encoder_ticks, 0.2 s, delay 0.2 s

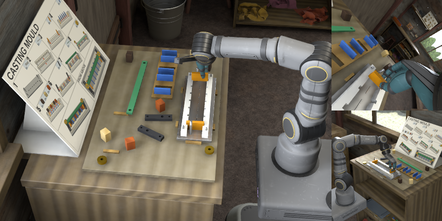R joints 64 -12 50 109 -29 74 84, 366 -155 74, -5 -1 -100, -4 -100 1, 4, tips 12 32 104, 20 48 105, 5 49 105. Torso joints 359. Base. Camera 360 1114 1112, 7 -72 -69, -100 -9 -1
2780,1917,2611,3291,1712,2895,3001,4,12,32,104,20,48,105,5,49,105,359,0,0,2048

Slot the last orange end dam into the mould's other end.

2778,1896,2598,3309,1730,2869,2999,0,15,46,98,18,40,102,5,43,102,359,0,0,2048
